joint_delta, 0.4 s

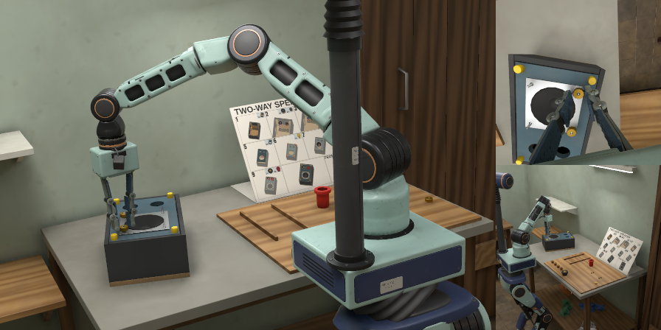R joints -22 52 40 72 -33 68 -125, 470 419 146, 0 0 -100, -13 99 0, 26. Torso joints 355. Base. Camera -1165 812 796, 87 -39 -31, -43 -90 -7

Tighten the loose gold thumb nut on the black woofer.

R510511522501478504380485 B500500500
